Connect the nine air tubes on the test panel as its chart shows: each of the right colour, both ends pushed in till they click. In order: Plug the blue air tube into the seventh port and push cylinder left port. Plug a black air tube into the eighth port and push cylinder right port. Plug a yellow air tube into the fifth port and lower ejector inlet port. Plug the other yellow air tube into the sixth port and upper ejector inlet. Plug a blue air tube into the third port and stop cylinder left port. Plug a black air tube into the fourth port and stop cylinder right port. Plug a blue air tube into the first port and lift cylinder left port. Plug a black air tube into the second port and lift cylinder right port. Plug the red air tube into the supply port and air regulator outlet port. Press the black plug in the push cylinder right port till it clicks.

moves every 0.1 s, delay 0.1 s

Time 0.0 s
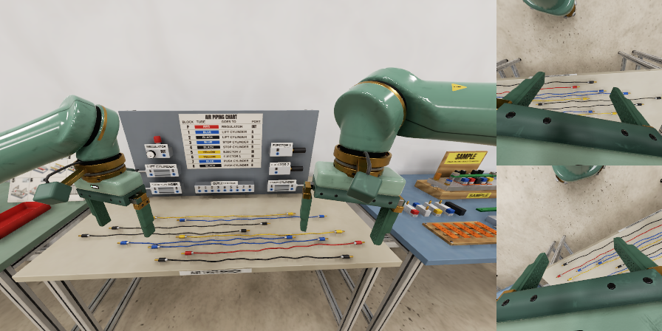C524 R541560306500600499403500526110e599509263 L435566317500600500403500526110e376538283 E515524

hold
R500496499 L500496499
R500489498e498488496 L500489499e500487497
R500481498e497479494 L500481498e500478495
R500477499501500500500e496476494 L499477498501500500500e500474495
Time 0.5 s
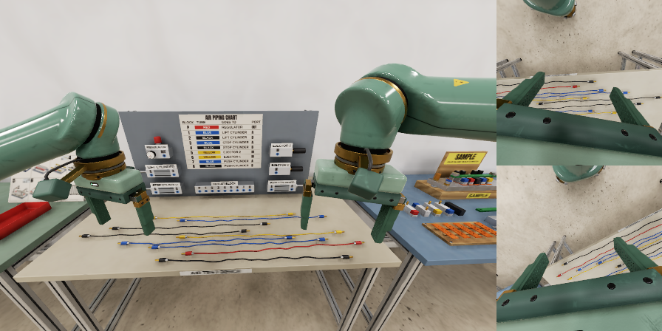C524 R541559306500600499403500526110e598508262 L435565318500600500403500526110e376536283 E515524

R500481499e497479496 L500481499e500477496
R500488501e497485498 L500488501500500500500e500482497
R500497502 L501496501
L500500501
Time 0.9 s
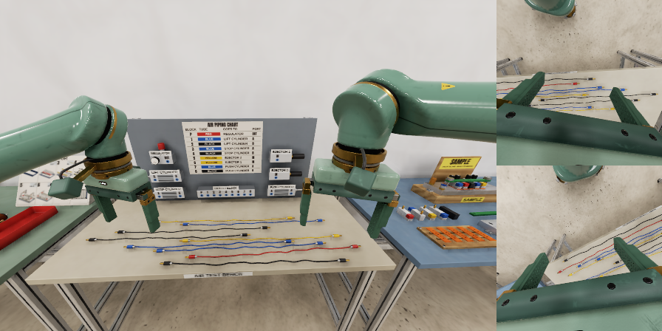C524 R542561309500600499403500526110e598508264 L436567321500600500403500526110e377536285 E515524

hold
R500498499500500500500
hold
hold
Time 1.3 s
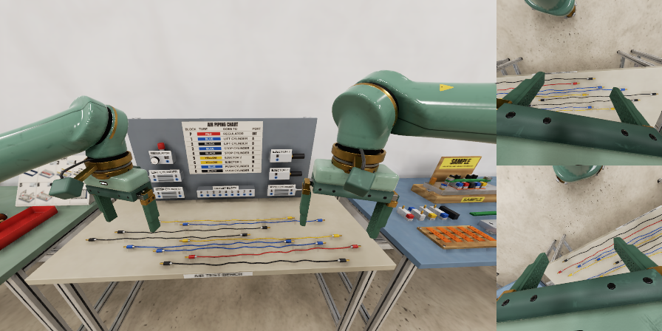C524 R542560309500600499403500526110e598508264 L436567321500600500403500526110e377536285 E515524

B502500501
B504501502
B506501503
L500500500 B508501504
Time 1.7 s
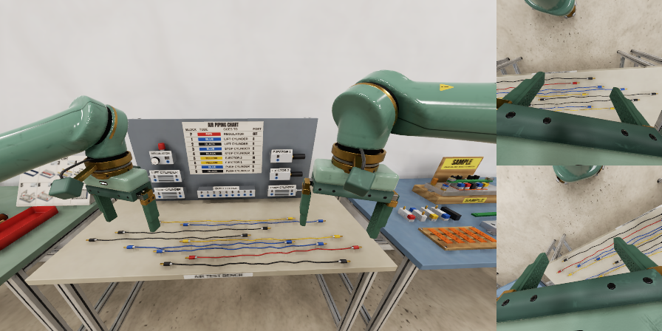C524 R542560309500600499403500526110e598508264 L436567321500600500403500526110e377536285 E515524

B511502506
B513503507
B515503508
B517503509
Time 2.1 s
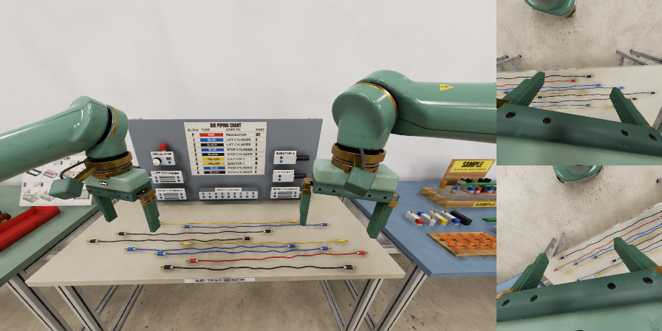C524 R542560309500600499403500526110e598508264 L436567321500600500403500526110e377536285 E515524

B518503510
B520503511
B522504512
B524505512
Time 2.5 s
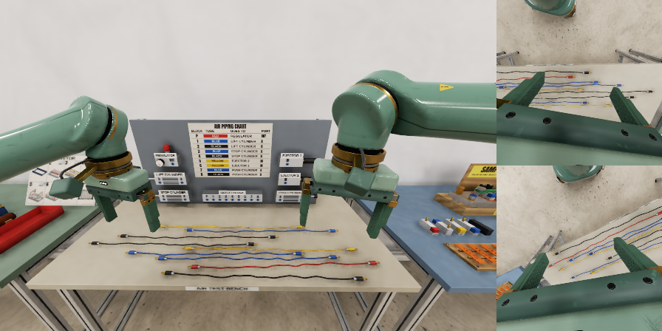C524 R542560309500600499403500526110e598508264 L436566321500600500403500526110e377536285 E515524

B525505513
B526505514
B527505514
B528505515
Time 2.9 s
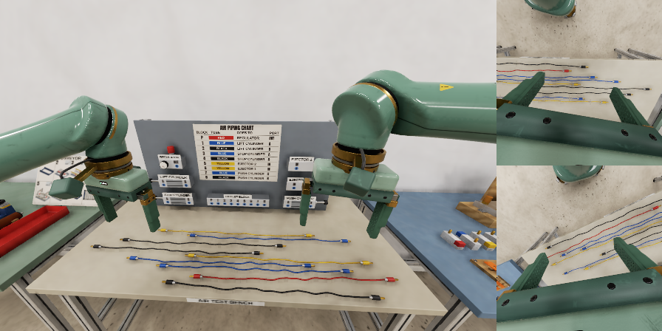C524 R542560309500600499403500526110e598508264 L436566321500600500403500526110e377536285 E515524

B529505515
B529505515
B529505515
B529505516
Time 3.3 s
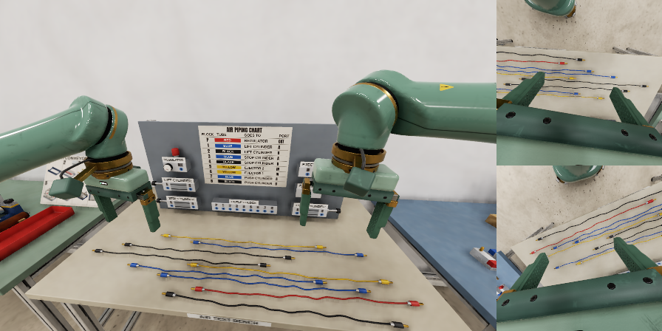C524 R542560309500600499403500526110e598508264 L436567321500600500403500526110e377536285 E515524

B529506516
B529506515
B529505515
B528505515
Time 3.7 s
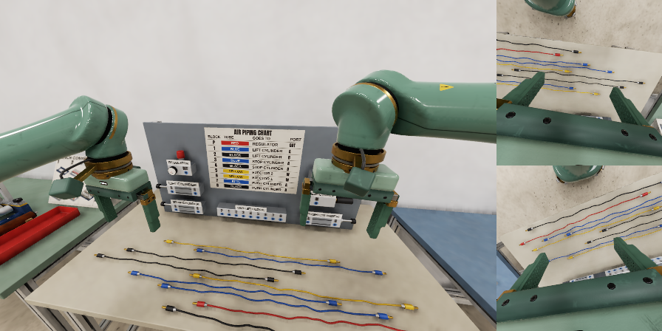C524 R542560309500600499403500526110e598508264 L436567321501600500403500526110e377536285 E515524

B527505514
B525505513
B524504513
B524504512
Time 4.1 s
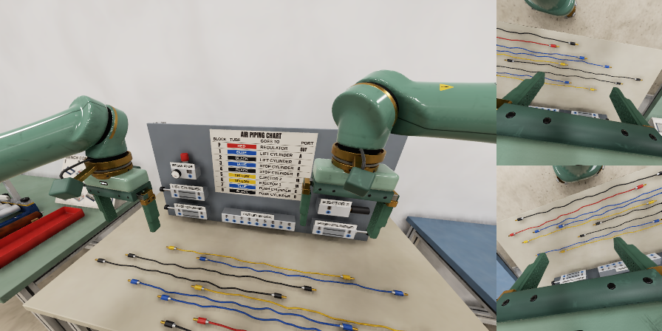C524 R542560309500600499403500526110e598508264 L436567321501600500403500526110e377536285 E515524

B522504511
B520504511
B518503510
B517503509
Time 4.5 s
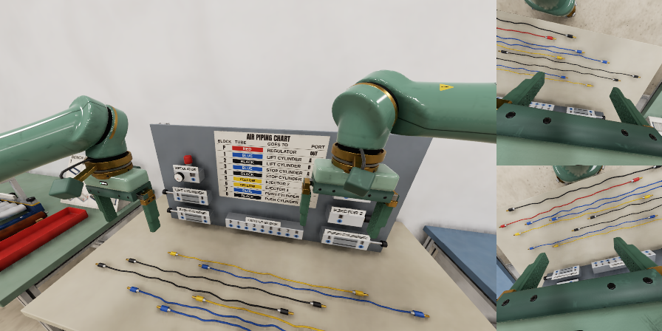C524 R542560309500600499403500526110e598508264 L436567321501600500403500526110e377536285 E515524

B515503508
B513502507
B511502505
B508501504
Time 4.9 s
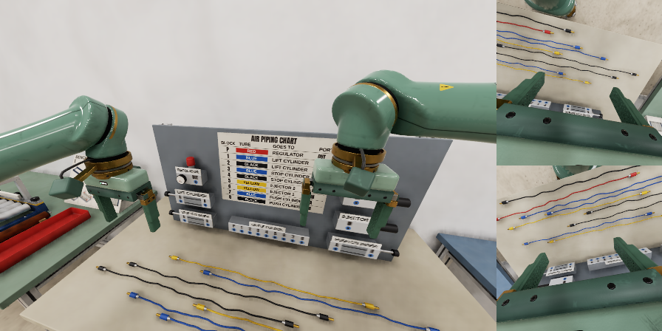C524 R542560309500600499403500526110e598508264 L436567321500600500403500526110e377536285 E515524

B506501503
hold
hold
hold
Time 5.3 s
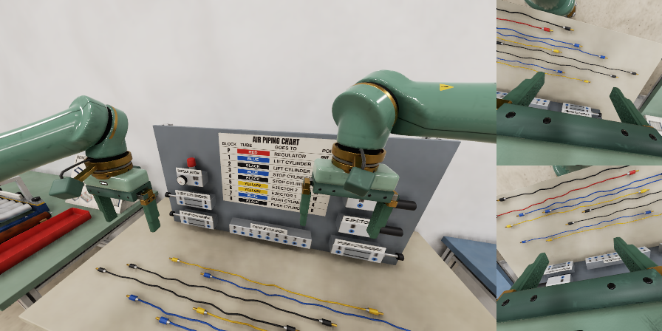C524 R542560309500600499403500526110e598508264 L436567321500600500403500526110e377536284 E515524

hold
hold
hold
E493510
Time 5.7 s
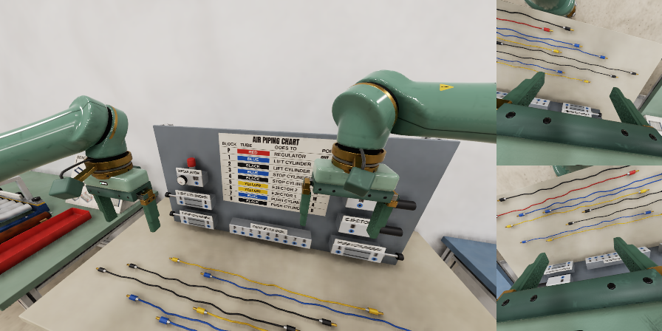C524 R542560309500600499403500526110e598508264 L436567321500600500403500526110e377536285 E515524

E478535
E460564
E448583
E450581
